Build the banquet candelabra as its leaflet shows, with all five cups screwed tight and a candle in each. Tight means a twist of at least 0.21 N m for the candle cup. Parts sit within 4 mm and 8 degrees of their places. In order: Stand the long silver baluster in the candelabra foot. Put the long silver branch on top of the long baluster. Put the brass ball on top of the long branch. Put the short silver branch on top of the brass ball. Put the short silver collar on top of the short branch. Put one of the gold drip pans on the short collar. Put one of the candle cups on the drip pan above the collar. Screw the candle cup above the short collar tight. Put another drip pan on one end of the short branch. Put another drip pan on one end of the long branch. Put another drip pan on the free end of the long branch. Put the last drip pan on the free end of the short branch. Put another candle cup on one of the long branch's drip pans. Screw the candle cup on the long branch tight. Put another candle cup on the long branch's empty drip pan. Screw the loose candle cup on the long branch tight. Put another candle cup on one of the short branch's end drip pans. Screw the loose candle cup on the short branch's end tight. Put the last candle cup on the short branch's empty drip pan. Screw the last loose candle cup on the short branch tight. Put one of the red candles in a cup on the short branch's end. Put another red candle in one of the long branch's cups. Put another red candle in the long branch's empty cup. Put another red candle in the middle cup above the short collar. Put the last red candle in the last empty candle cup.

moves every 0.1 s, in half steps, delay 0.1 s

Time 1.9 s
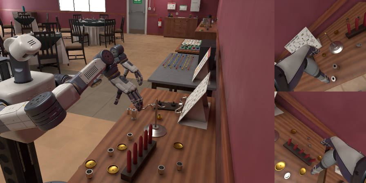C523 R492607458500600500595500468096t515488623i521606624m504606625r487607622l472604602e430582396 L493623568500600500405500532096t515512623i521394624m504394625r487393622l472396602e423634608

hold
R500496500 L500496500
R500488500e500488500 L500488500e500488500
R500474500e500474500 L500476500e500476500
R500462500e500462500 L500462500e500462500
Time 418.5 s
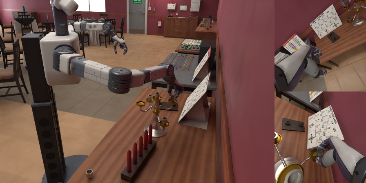C523 R557634538500600500584500554021t514529624i523566625m506564624r490540560l479540554e484579462 L468599675500600500403500524055t515488625i524418625m506418626r490460566l479461559e364553694

R501498503498594499500t503513497i499494499m500497499r500501498l500501498
R501500503500602500500t503511497i499495498m500497499r500501498
R503500502499606502500t503509498i499496499m500498499l500501499
R503500502499610502500t503508498r500501499l500501499
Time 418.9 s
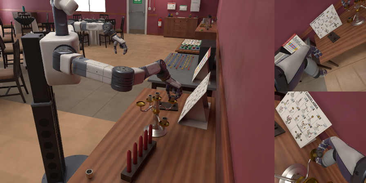C523 R557634538500600501599500489023t514528624i524566625m506565625r490541557l478541552e488580471 L468599675500600500403500524055t515488625i524418625m506418626r490460566l479461559e364553694

R503500502497612501500t504512497i499495499m500497499r500501499e532506600
R502500501497612501500t505516496i499494498m500496499
R502500501497612501500t505517495i499494498r499501499
R502500501499598502500t505518495i499493498m500495498
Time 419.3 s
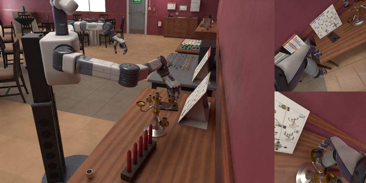C523 R557634538501600501562500422023t514527624i523565625m506564624r490542556l478541551e494583492 L468599675500600500403500524055t515488625i524418625m506418626r490460566l479461559e364553694

R502500501499574502500t505516495i499494498e508500582
R503500499499534502500t503507498i500497499m500498499
R503500499499488502500t500499500i499500500m500499500r501500500
R503500499499444502500t500497500i500502500m500502500
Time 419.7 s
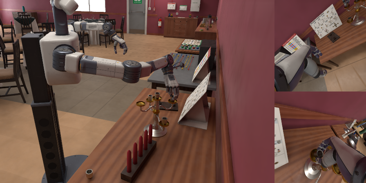C523 R557634538501600500527500404023t513527624i524566625m506565625r490543556l478542551e494583500 L468599675500600500403500524055t515488625i524418625m506418626r490460566l479461559e364553694

R501500498499412502500t500495500i500504500m500504500
R498500499499394502500i500504500m500504500e485484396
R497500498499390502500t500497500i500503500
R497500498501390503500t501499500i500502500m500502500r499499502l500499501
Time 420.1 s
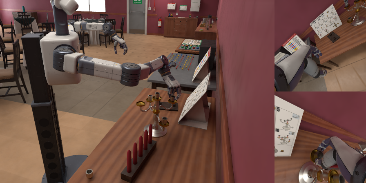C523 R558634538501600499579499439032t513522624i523569625m506569625r491543556l478542551e491581481 L468599675500600500403500524055t515488625i524418625m506418626r490460566l479461559e364553694

R498502499502390501500m500502500r500498506l501498505
R500502500502390501500i500501500r499500505l500499504e467494420
R498502499502394501500r500499503l500499503
R501500498502402501500i500501500r500500502l500500502e480484458
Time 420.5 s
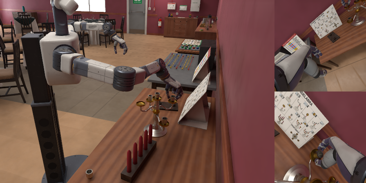C523 R557634538500600499599500513035t514522624i523571625m506571625r490541561l478540555e485580465 L468599675500600500403500524055t515488625i524418625m506418626r490460566l479461559e364553694

R502500497502410501500r500500502
R504498498503418499500t501500501r500500502l501500502
R501500498503422499500r500500502
R501500498500422500500r500500502l500500502
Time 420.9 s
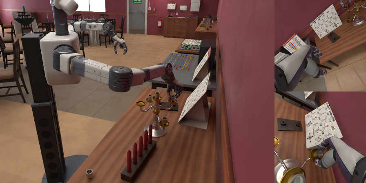C523 R557634538500600499572500569035t514521624i523572625m506572625r490541563l479540557e484580462 L468599675500600500403500524055t515488625i524418625m506418626r490460566l479461559e364553694

R500500500500422500500r500500502l500500502
R502500501502416501500
R500502500502408501500t500502500r500499501
R501500503500414500500t500506500i500497501m500496501
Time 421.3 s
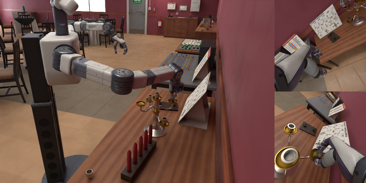C523 R557634538500600500522500598035t515522625i523572625m506572625r490541565l478539559e488584472 L468599675500600500403500524055t515488625i524418625m506418626r490460566l479461559e364553694

R499502502500430500500
R500500500500468500500t500505499i500496500m500495500
R500500500500514500500t500502499i500499499m500499499
R499500497498556499500t501510498i500496499m500497499r500500499l501500499
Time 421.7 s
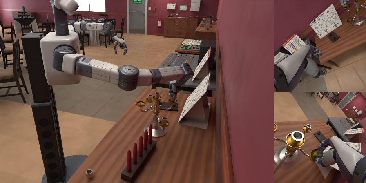C523 R557634538500600501486499599027t515526625i523568625m506567625r490540566l478539559e491585480 L468599675500600500403500524055t515488625i524418625m506418626r490460566l479461559e364553694

R499500497498584499500t502519495i499492498m500493497r500500497l500500497e470496415
R498498499500592500500t504530489i499486496m499487495l501500497
R499498502501588498500t504531487i498484495m499486494r500500497
R499498504501582498500t504529488r500500497l501501498
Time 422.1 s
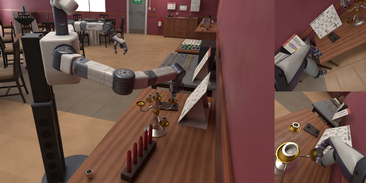C523 R557635538499600499541501591021t514530624i524567625m506565624r490540563l479540557e484583465 L468599675500600500403500524055t515488625i524418625m506418626r490460566l479461559e364552694

R501498503501580498500t504526490i498486496m500488495l500500498
R502498504500578500500t504524492i498488497m500490496r500500497l500500498
R502498504500578500500t504519494i498491498m500492497r500500497l500500498
R502498504500586500500t503516495i498493498m500494498l500501498
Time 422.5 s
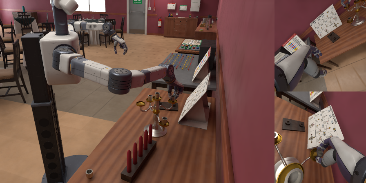C523 R557635538499600500584501555021t514529624i524566625m506565624r490540560l479540554e484580462 L468599675500600500403500524055t515488625i524418625m506418626r490460566l479461559e364553694

R503498502500594500500t503513497i499494499m500496499r500501498l500501498
R503498502498602499500t503511497i499495499m501497499r500501498l500501498
R503498502498608499500t504511497e532504571
R503500502498612499500t504511497i499496499r499501499l500501499
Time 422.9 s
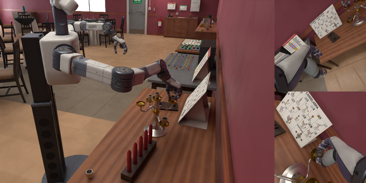C523 R557635538500600501599501489023t513528624i524566625m506565625r490541557l478541552e488581472 L468599675500600500403500524055t515488625i524418625m506418626r490460566l479461559e364553694

R504500501497610501500t504510498i499497499m500498499e533500599
R503498499497612501500t504512497i499497499m500497499r500502499
R503498499497612501500t505514497i499496499
R502500501499598502500t505515496i499495499m500496499
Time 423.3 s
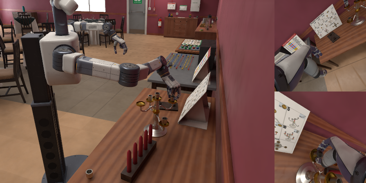C523 R557634538501600501563500422023t513527624i523566625m506565625r490542556l478542551e494582492 L468599675500600500403500524055t515488625i524418625m506418626r490460566l479461559e364553694

R503500499499576502500t505516496
R501500498499548502500
R501500498499522502500t506514496
Rt506513496
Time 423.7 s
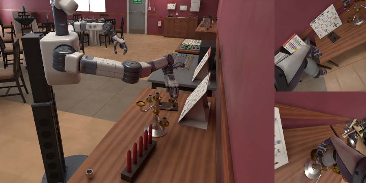C523 R557634538501600501521500402023t513528624i523566625m506566625r490543556l478542551e494584503 L468599675500600500403500524055t515488625i524418625m506418626r490460566l479461559e364553694

Rt505512497
Ri500495498
R501500498499496502500t503508498i500497499m500497499
R501500498499478502500t501503500i500499500m500499500
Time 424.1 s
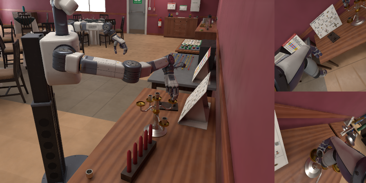C523 R557635538500600500520500402023t514528624i524566625m506565625r490543556l478542551e494584503 L468599675500600500403500524055t515488625i524418625m506418626r490460566l479461559e364553694

R504500498499454502500t500499500i499501500m500501500e498492453
R504500498500426500500t500497500i499503500m500504500
R501500498500406500500t500495500i500506500m500505500e489484404
R498500496499398502500t500495499i500505500m500505500r500497503l500500503
